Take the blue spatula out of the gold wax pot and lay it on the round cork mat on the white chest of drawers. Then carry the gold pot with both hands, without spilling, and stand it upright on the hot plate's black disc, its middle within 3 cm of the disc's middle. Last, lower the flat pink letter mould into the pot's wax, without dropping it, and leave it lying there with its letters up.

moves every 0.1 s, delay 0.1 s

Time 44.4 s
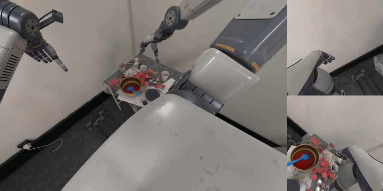C558 R508586370500600500420500560096t515488623i521606624m504606625r487607622l472604602e573484314 L403572336500600500580500440096t515512623i521394624m504394625r487393622l472396602e401556247

hold
R500498500 L500498500
R500491500e500491500 L500491500e500491500
R500483500e500482501 L500483500e500483500
R500476500e500476500 L500476500e500476500
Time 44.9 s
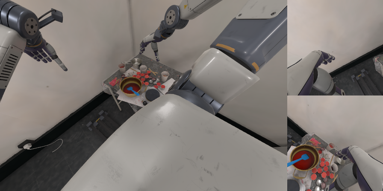C558 R508586370500600500420500560096t515488623i521606624m504606625r487607622l472604602e573484314 L403572336500600500580500440096t515512623i521394624m504394625r487393622l472396602e401555247

R500473499e501476497 L500473499e500475501
R500474500e501477497 L500474500e500476501
R500476500e501478499 L500476500e500477500
R500479500e500478500 L500478500e500478500
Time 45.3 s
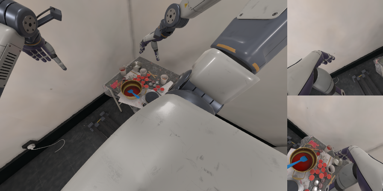C558 R508584370500600500420500560096t515488623i521606624m504606625r487607622l472604602e573484313 L403570336500600500580500440096t515512623i521394624m504394625r487393622l472396602e401555247

R500479500e500479500 L500479500e500479500
R500481500e499479502 L500481500e500480500
R500487500e498482505 L500487500e499484499
hold
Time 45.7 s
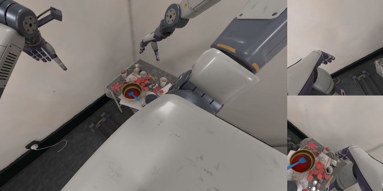C558 R508585370500600500420500560096t515488623i521606624m504606625r487607622l472604602e573484314 L403571336500600500580500440096t515512623i521394624m504394625r487393622l472396602e401555247

hold
R500500501
hold
hold
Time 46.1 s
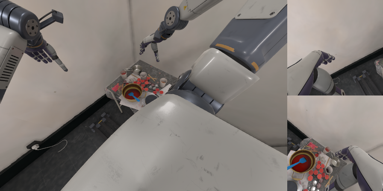C558 R508586370500600500420500560096t515488623i521606624m504606625r487607622l472604602e573484314 L403572336500600500580500440096t515512623i521394624m504394625r487393622l472396602e401556247

B500500499
B501500495
B502500488
B504500479
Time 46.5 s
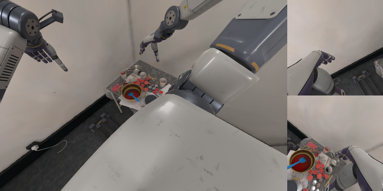C558 R508586370500600500420500560096t515488623i521606624m504606625r487607622l472604602e573484314 L403572336500600500580500440096t515512623i521394624m504394625r487393622l472396602e401556247

B506500471
B508500464
B509501457
B510501451
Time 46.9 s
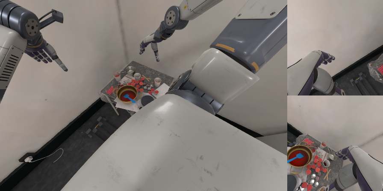C558 R508586370500600500420500560096t515488623i521606624m504606625r487607622l472604602e573484314 L403572336500600500580500440096t515512623i521394624m504394625r487393622l472396602e401556247

B511501444
B513502438
B515503433
B516504428
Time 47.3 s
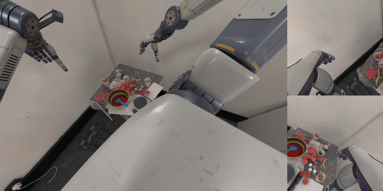C558 R508586370500600500420500560096t515488623i521606624m504606625r487607622l472604602e573484314 L403572336500600500580500440096t515512623i521394624m504394625r487393622l472396602e401556247

B516505425
B517507421
B518508418
B518509417
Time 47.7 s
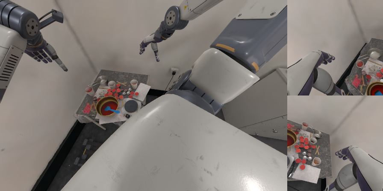C558 R508586370500600500420500560096t515488623i521606624m504606625r487607622l472604602e573484314 L403572336500600500580500440096t515512623i521394624m504394625r487393622l472396602e401555247

B517510415
B517511417
B516512416
B514513419
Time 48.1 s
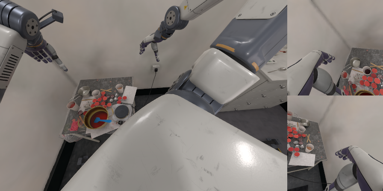C558 R508586370500600500420500560096t515488623i521606624m504606625r487607622l472604602e573484314 L403572336500600500580500440096t515512623i521394624m504394625r487393622l472396602e401555247

B513514420
B512514423
B511513426
B509513430
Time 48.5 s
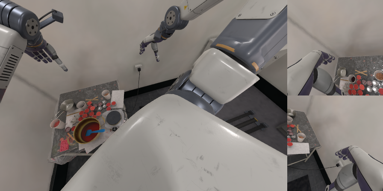C558 R508586370500600500420500560096t515488623i521606624m504606625r487607622l472604602e573484314 L403572336500600500580500440096t515512623i521394624m504394625r487393622l472396602e401555247

B507512436
B506511440
B505510447
B504509454
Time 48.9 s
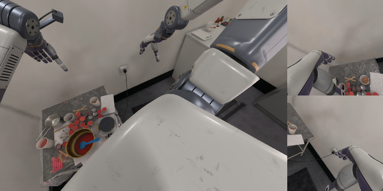C558 R508586370500600500420500560096t515488623i521606624m504606625r487607622l472604602e573484314 L403572336500600500580500440096t515512623i521394624m504394625r487393622l472396602e401555247

B503507461
B502506467
B501505475
B501503483
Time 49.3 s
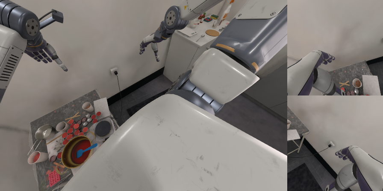C558 R508586370500600500420500560096t515488623i521606624m504606625r487607622l472604602e573484314 L403572336500600500580500440096t515512623i521394624m504394625r487393622l472396602e401555247

B501501492
hold
hold
hold
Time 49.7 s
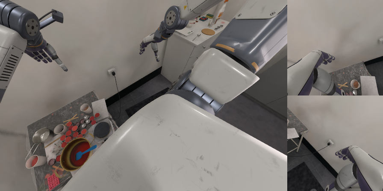C558 R508586370500600500420500560096t515488623i521606624m504606625r487607622l472604602e573484314 L403572336500600500580500440096t515512623i521394624m504394625r487393622l472396602e401556247

hold
hold
Li499500500m500507500r500502500
Li497500500m500533494r500520501l501508504
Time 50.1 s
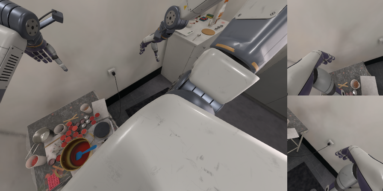C558 R508586370500600500420500560096t515488623i521606624m504606625r487607622l472604602e573484314 L403572336500600500580500440096t515512623i521394624m504395625r487394622l472396602e401556247

Li495500500m501555473r501551487l503537506
Li495500500m502550457r502562457l507561486
Lm502527461r502541448l506552460
Ll504525456
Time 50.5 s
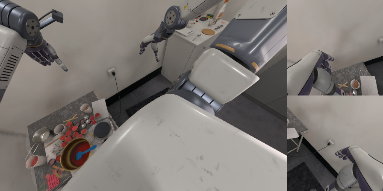C558 R508586370500600500420500560096t515488623i521606624m504606625r487607622l472604602e573484314 L403572336500600500580500440072t515512623i515395624m506455585r489459583l478458589e401556247

Lm500502493l501504474
Lm500500495
Lr500500498
Lr500500498l500500498
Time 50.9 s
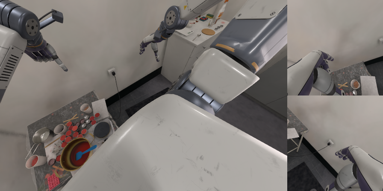C558 R508586370500600500420500560096t515488623i521606624m504606625r487607622l472604602e573484314 L403572336500600500580500440072t515512623i515395624m506456575r490460569l479462563e401556247

Lr500500498
R499501500500500501500 L500501499t500491502i500515502r500500498l500499497
R497503501501500502500 L500503497t500488501i500517498e497500497
R494506502501501505500 L501507493501501499500t500487501i500515496e491501490
R489511502502502509500 L502512487502503498500t500490497i501513483e485505482
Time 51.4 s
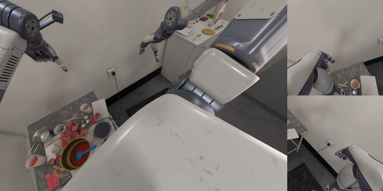C558 R507587370498600501420498560096t515488623i521606624m504606625r487607622l472604602e574486315 L403573335500600500580500440053t515502625i515411624m506456575r490460566l479461560e400556245

R484516503503503513500 L502518482502504497500t500490492i501511485
R481520504504503515500e517531524 L502522479502504496500t500488484i501510490
R480521506505504517500e523542526 L502524477502505496500t500490485i500503497
R480523507505504517500e525551526 L503525476503505496500t500491491
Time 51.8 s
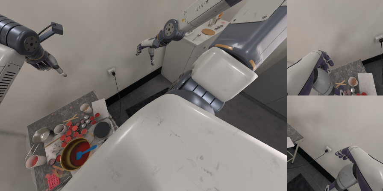C558 R500593372479598506425480563096t515488623i521606624m504606625r487607622l472604602e581498325 L404581328505600503577499436031t516487613i516425608m506456575r490460566l479461560e393563235

R480523506505504517500e522557524 L503524475503505496500t500497501i501506498m500500499r500500499
R479523505505504518500e517560523 L503524475503505495500t500502501i500501500m500500499r500499500
R478522505505504518500e510558522 L502524475502505495500t500498498i500501500
R478522505505504516500 L502524476502505496500t501488494i501506497m500500498r500499498l500500498
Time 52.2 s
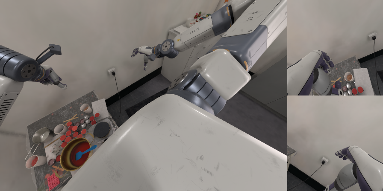C558 R490603375455588514437457565096t515488623i521606624m504606625r487607622l472604602e588522334 L405591317511599507571497430026t516483609i517428607m506456574r490460566l479460559e389574222

R477523502504504515500 L503525475503505496500t500501498i500499500m500500501r500500501l500501500
R478521499504505512500 L503526473503505495500t501501500m500500501r500500501e499527464
R478518495503505509500 L503526470503506495500e500527460
R479516491502505505500 L503526469503506495500
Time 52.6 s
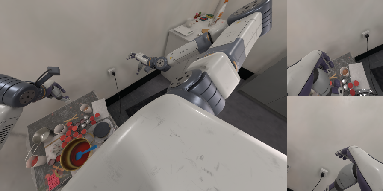C558 R480611375440577523451442565096t515488623i521606624m504606625r487607622l472604602e584540343 L407602306518598510566496425023t516480607i517427607m506456574r490460566l478461559e388584207

R478515488501506503500 L503527467504507495500
R479514488500506502500 L504527467504507494500
R479514487500506501500 L504527467504506494500
R479513487500506500500 L504527468504506495500
